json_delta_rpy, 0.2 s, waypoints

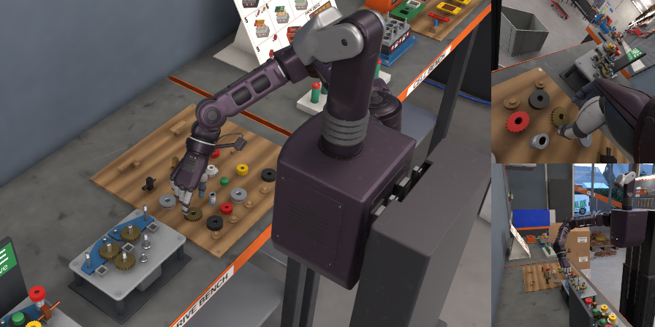R 413 -87 930, 0 0 -100, -13 99 0, 33, tips 13 8 105, 13 70 106, 5 37 62, -8 33 55, -18 32 50. Base. Camera -275 717 1990, 42 -61 -67, -81 -59 3

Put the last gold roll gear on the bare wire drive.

{"arm": {"position": {"x": 0.0, "y": 0.2, "z": -2.4}, "grip": 0.41, "thumb": {"thumb_x": 0.0, "thumb_y": 0.1, "thumb_z": 0.0}, "index": {"index_x": 0.0, "index_y": -0.1, "index_z": 0.0}, "middle": {"middle_x": 0.0, "middle_y": 0.0, "middle_z": 0.1}, "ring": {"ring_x": 0.0, "ring_y": 0.0, "ring_z": 0.1}, "little": {"little_x": 0.9, "little_y": 0.0, "little_z": -0.3}}}
